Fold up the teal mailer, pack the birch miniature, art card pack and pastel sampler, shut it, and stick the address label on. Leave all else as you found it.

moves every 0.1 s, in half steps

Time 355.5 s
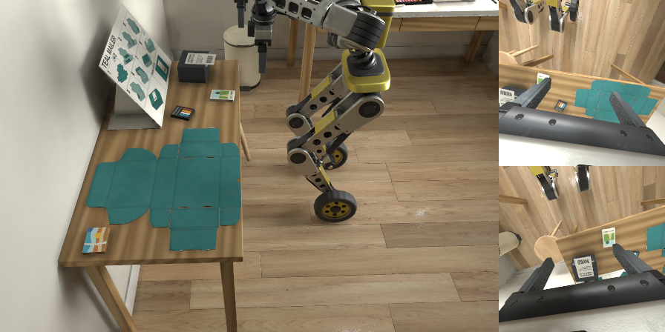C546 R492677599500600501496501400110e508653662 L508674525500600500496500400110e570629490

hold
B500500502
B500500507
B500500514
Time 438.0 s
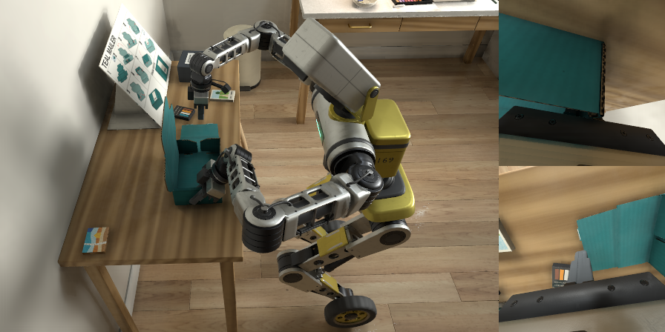C546 R455737532494600499507500400000e511685583 L456739440437578496507501400009e506678375

R498540515504502480500e485504487 L496510498
R498514504502502493500e492508494 L497514497
Re500500500 L497516497
L497518497497502503514
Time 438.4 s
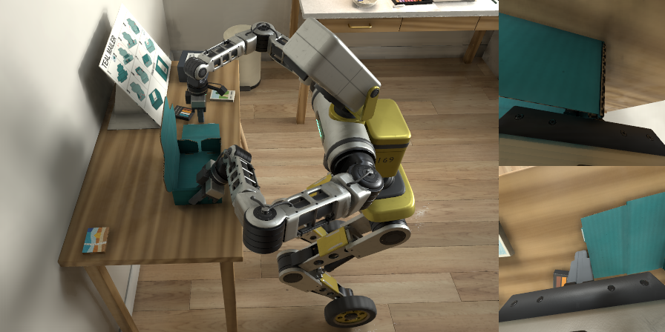C546 R455740533499600500506500400000e509685581 L455739440437578496507501400009e506678375

R497500500 L497518497497502503504
hold
L497518497500500503500
hold
hold
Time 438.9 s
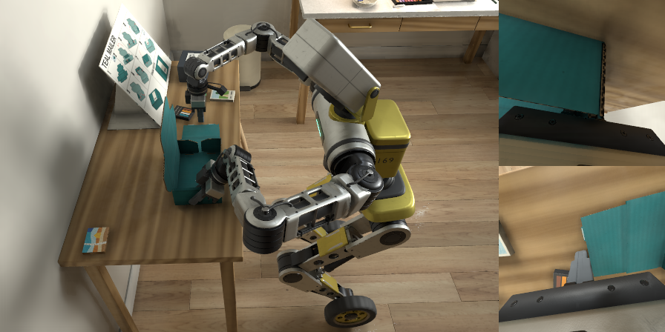C546 R455740533499600500506500400000e509685581 L455739441437578497506501400013e506678375

R497508503500498500500
R496514504
R496516501
R497512497
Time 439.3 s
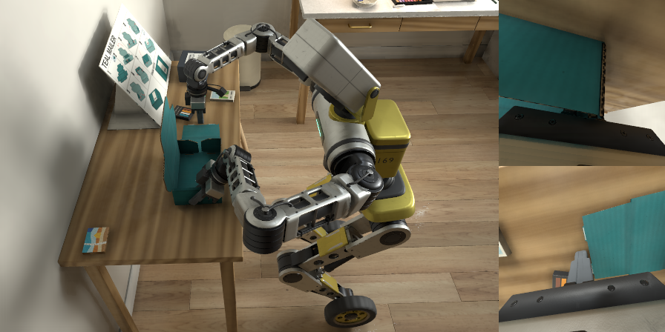C546 R454742533499600500507500400000e509686581 L455739441437578497506501400013e506678375

R500508494
R500504492
R500502489
R499502490497500497500
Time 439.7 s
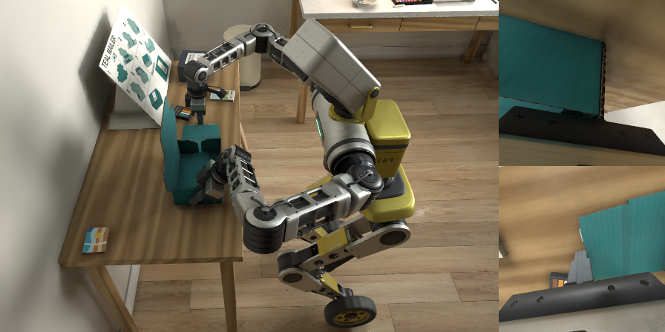C546 R454743532499600500507500400000e508686580 L455739441437578497506501400013e506678375

R499492493487500498500
R500480492476500498500
R500470489468500497500
R499468482465498497500
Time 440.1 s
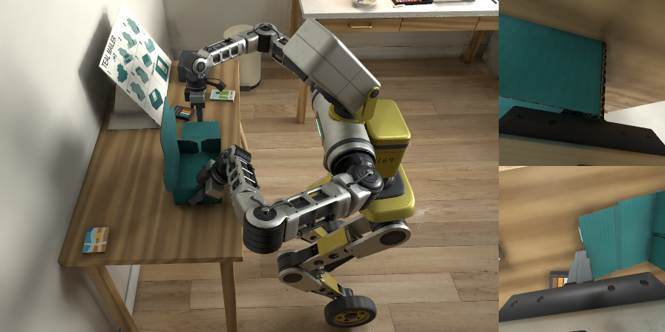C546 R454738531501598482506482402000e511687583 L455739441437578497506501400013e506678375

R500470473463498499500
R503474465463500499500
R503486456470500497500
R503500451482498498500
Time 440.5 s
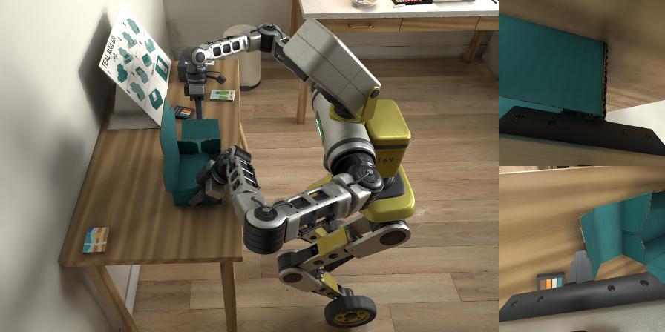C546 R455733524502592461506461408000e514689585 L455739440437578497506501400014e506678375

R503520453504498499500
R501530463525500501500
R501536472534500501500
R502548479537498501500e461488460
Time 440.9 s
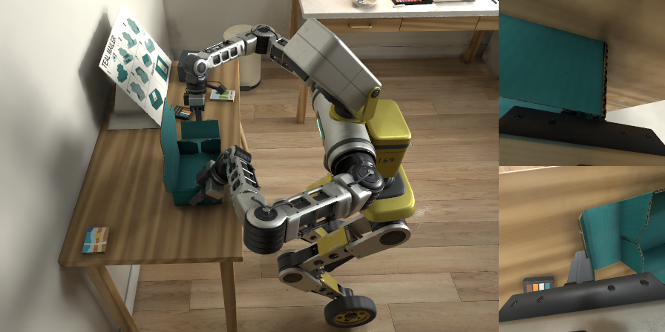C546 R455735518500597474506474404000e509687581 L455739440437578497506501400014e506678375

R502556485535498500500e465490462
R502562487533498497500
R503566489523498495500 L499518499
R494506500499500499514 L494506500499500499500
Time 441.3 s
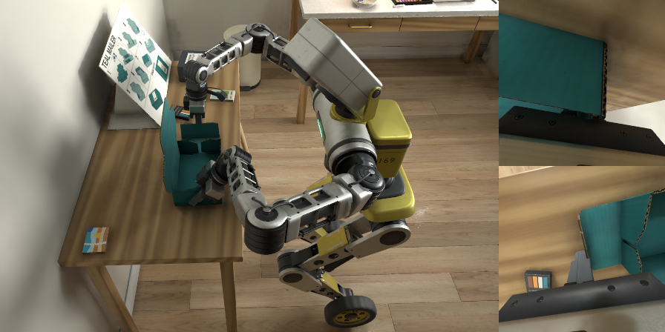C546 R455735515497600492507492401000e503683575 L455739440437578497506501400013e506678375

R494506503499500499505
hold
L499504501501500504500
hold
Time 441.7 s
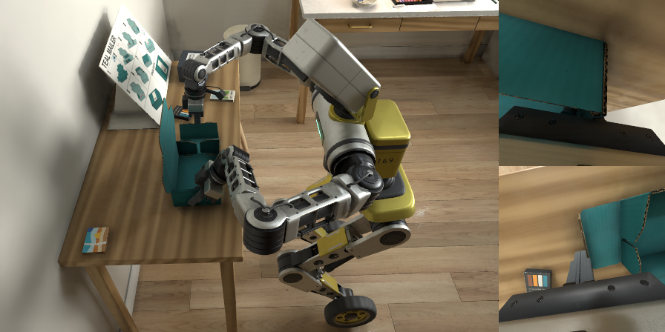C546 R454734516498600491507491401000e504683575 L455739440438578496507501400014e506678375

hold
hold
R500508500499498496500 L500508503
R500504497496496493500 L500512503
R502506493483498494500 L500514503
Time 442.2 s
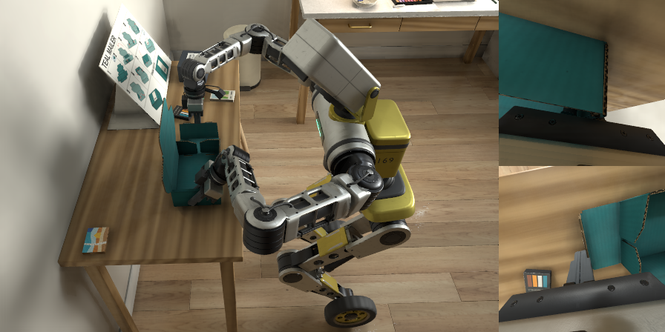C546 R454734516500599489508489401000e503683574 L455739440438578496507501400014e506678375

R502508490470500495500 L500516503
R500512492468500494500
R500520492473498497500
R500528497489500500500
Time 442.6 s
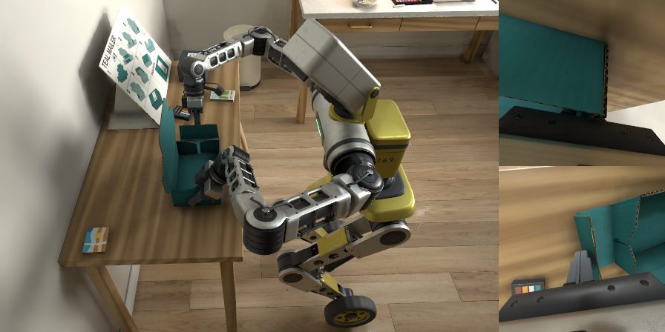C546 R454735514503596471507471405000e507688579 L455739440438578496507501400014e506678375

R500536500506500500500
R499536501520500501500e486492485
R499532501528500501500
R501526499531500501500
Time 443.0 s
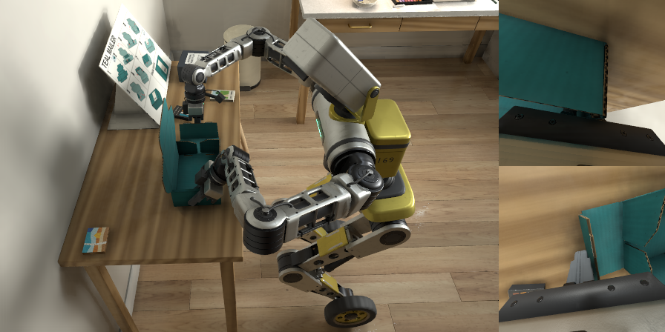C546 R454742515501598481507481402000e505687577 L455739440438578496507501400014e506678375

R502520496531500501500
R500516494520498501500
R500514489504498499500
R500508489483498496500
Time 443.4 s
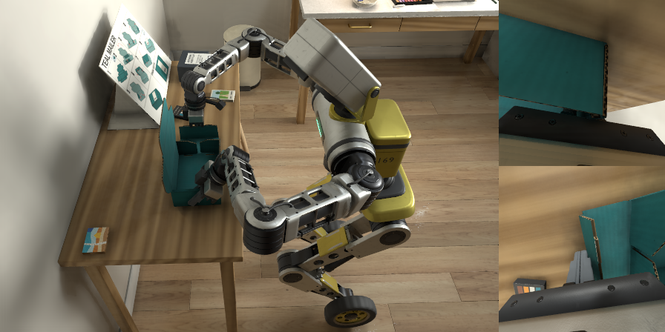C546 R454743515500600495507495400000e501686572 L455739440438578496507501400014e506678375

R502500487468500494500
R502490485461500496500
R501480483459498497500
R502472476460498498500
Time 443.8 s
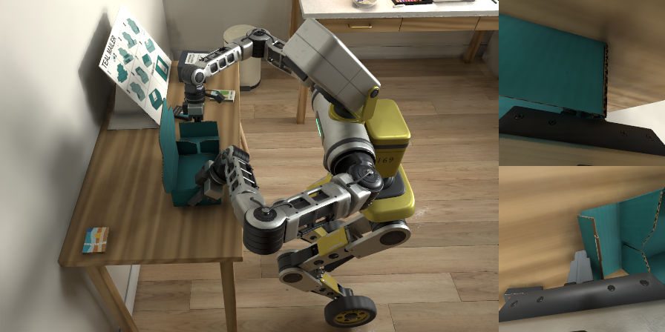C546 R454740514503596471507471405000e506689579 L455739440438578496506501400014e506678374

R503468468463498499500
R505466455470498497500
R505468444479498498500
R507476431e481488479
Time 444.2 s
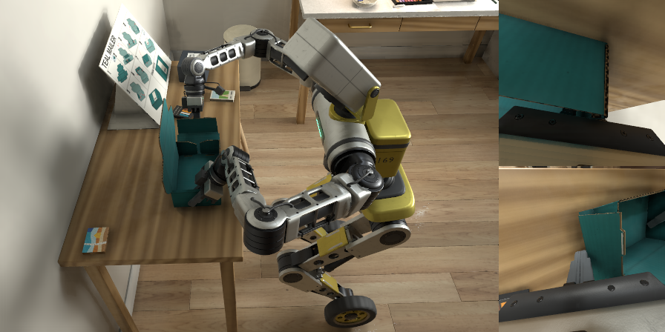C546 R455733506504588452507452413000e508691580 L455739440438579496507501400015e506678374

R504478442e478484476
R501476475
R498478504 L498514504
R496472520
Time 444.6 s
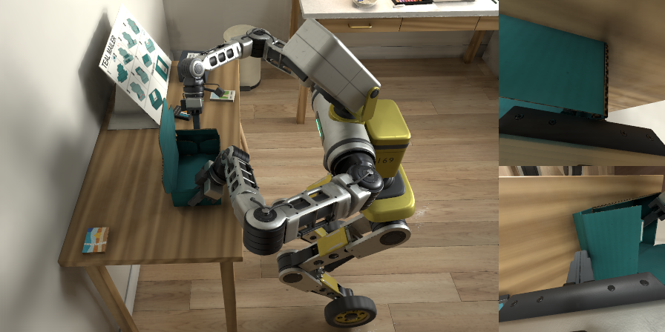C546 R455728500504587451507451413000e505688577 L455739440438579497506501400014e506678374

R496470517
R498482510
R498494504
hold
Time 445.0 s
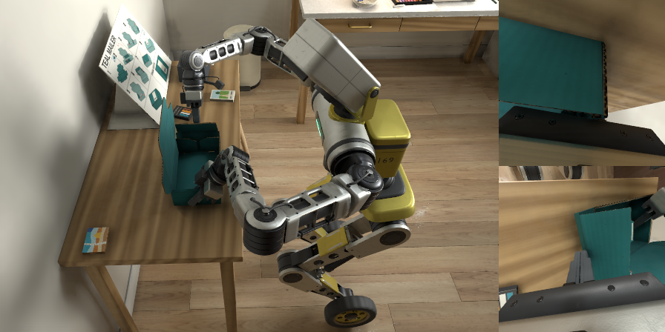C546 R455724503504587451507451413000e506687578 L455739440438579497506501400014e506679374

hold
R497514506
R497526514497502500500
R496532525
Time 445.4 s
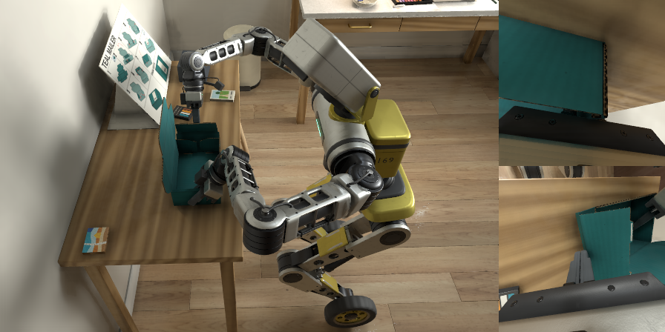C546 R455726504504586450506450414000e507688579 L455739440438579497506501400014e506678375

R497530532
R496522534
R496508528
R498486513
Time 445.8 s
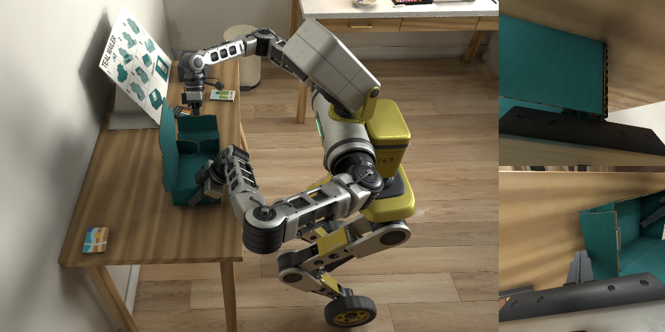C546 R454730511504586449506449414000e510691582 L455739440438579497507501400014e506678375

R499468496
R501470477497500500500
R503484468493500498500
R503492462490500498500e493494493
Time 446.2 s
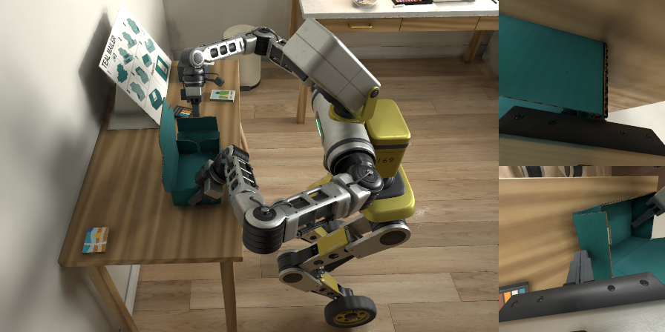C546 R454725509504585448506448415000e509689581 L455739441438579497507501400014e506678375

R503494462490500498520e493494493
R501496472492500500500e496502496
R499502482492500500540
R499508487494500500524
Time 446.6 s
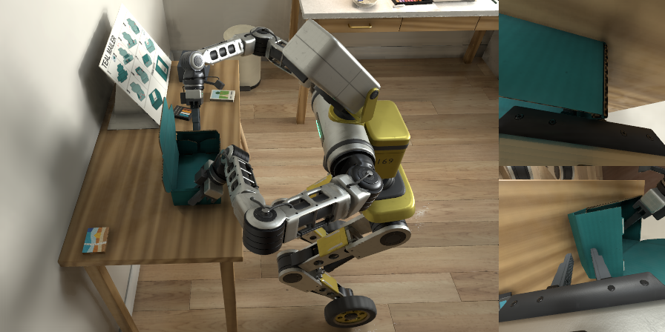C546 R455724502504581442505442419040e508689580 L455739440438579497507501400014e506679375

R500512489499498499518
R501514486504498499500
R501512483508500500500
R500508489
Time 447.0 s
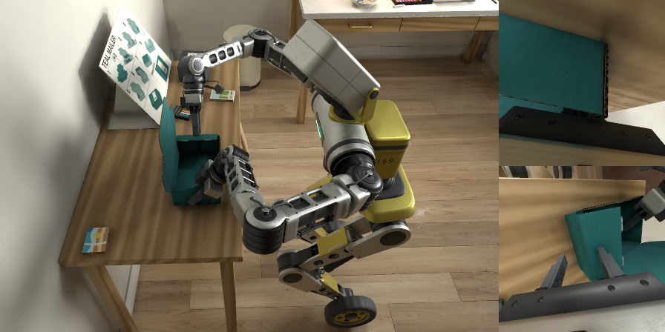C546 R455726499504582443506443418058e506689578 L455739441438579496507501400014e506679375

hold
hold
hold
R502506490508500500497
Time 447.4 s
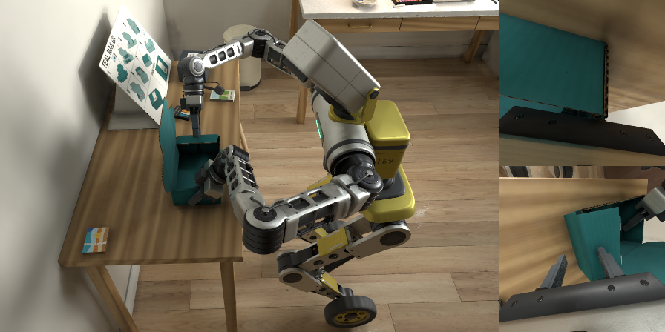C546 R455726498504583444506444418058e506689578 L455739441438579496507501400014e506679375

R502508479515502502500
R501508472515504508495
R497508470512506513500
R495514472519508518500
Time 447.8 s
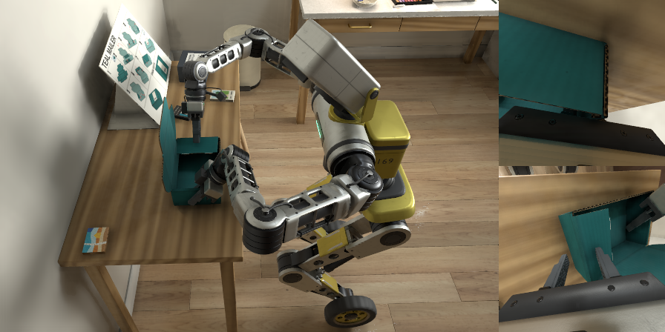C546 R455727493498588452506452412050e503687575 L455739441438579496507501400014e506679375

R493518474526510522500
R492522480527508524500
R492524486527508524500
R493524493529506522500
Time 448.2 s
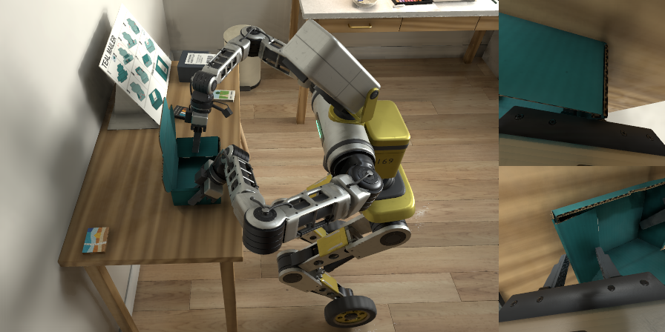C546 R454732489479593471507472404051e499682569 L455739441438579496507501400014e506679375

R493522498527504524496e486476470
R493522504526504525500
R491520508523504528495
R491516511517502530500
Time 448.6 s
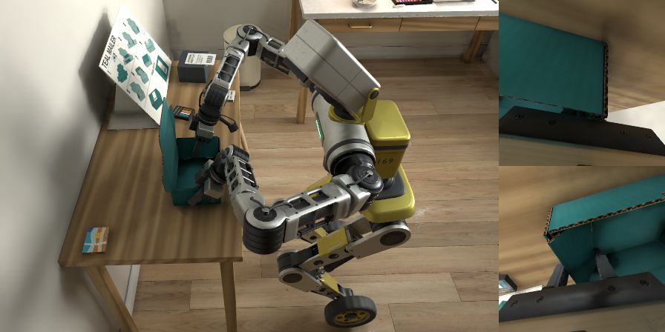C546 R453735489463592489507491401044e497678563 L455739440438579496507501400014e506679375

R491512511511502533493 L500512497500502503516
R493508510507502534494 L500504497
R494504508502500531492 L500490497
R497502506499500520500 L500464497
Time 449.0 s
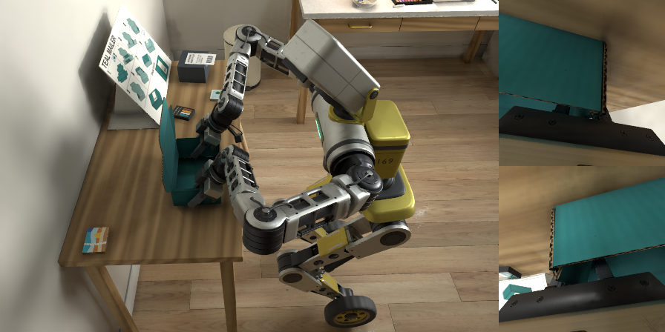C546 R451737491438579496507500400038e497679564 L455738440438579496507501400030e506678375

R498504504500500506484 L497440500
R500508506500500500500 L499428501
R501508507500500500490e504496504 L500426500e514460501
R500508508500500500479 L500434500
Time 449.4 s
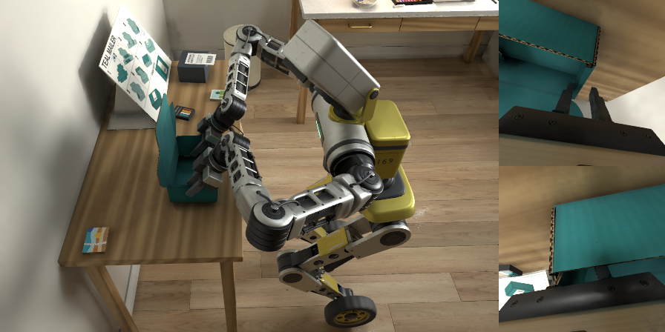C546 R451736492436577496506500400030e497678564 L455724440437578497506501400030e509672374

L500448500
R498508504 L500472500
hold
hold
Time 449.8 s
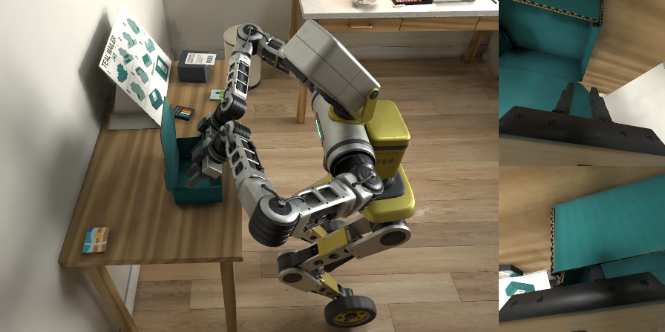C546 R451737493436577496506500400022e498678565 L455716440437578497506501400030e511668373

R499508501500500500490
hold
R500508500500500500490
R500508500500500500491 L499502501499500499500
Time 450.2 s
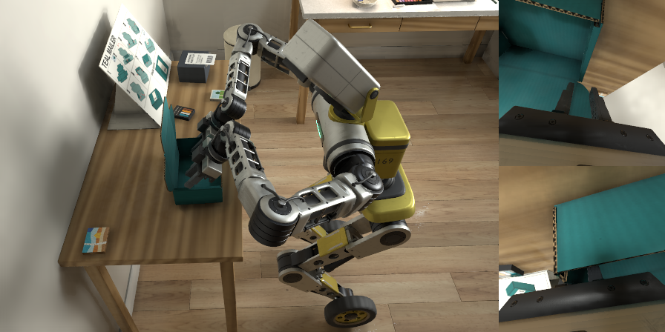C546 R451737493436577496506500400017e498678565 L455716440437578497506501400030e511668373

R499508499500500500492
R499508499500500500492
R499508499500500500492
hold
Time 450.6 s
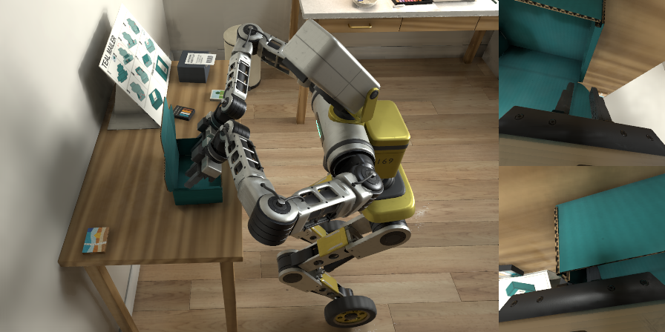C546 R451737493436577496506500400014e498678565 L455717440438578497506500400030e510668374

hold
hold
hold
hold
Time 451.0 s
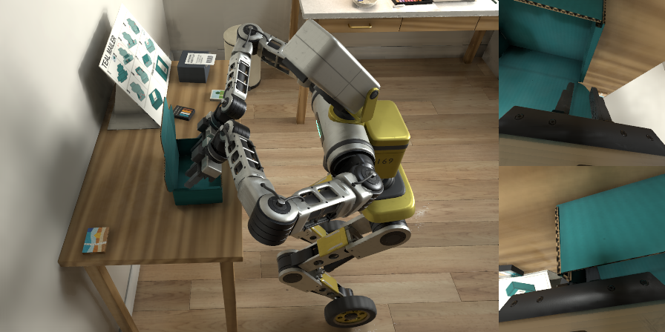C546 R451737493436577496506500400012e498678565 L455717440438578497506500400030e510668374

hold
hold
hold
hold
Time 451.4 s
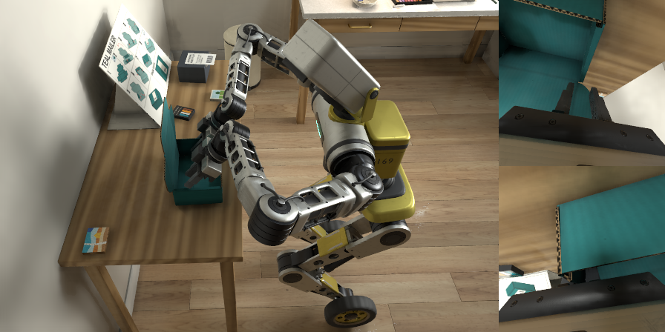C546 R451737493436577496506500400011e498678565 L455717440438578497506500400030e510668374

hold
hold
R500506497500500500490
hold
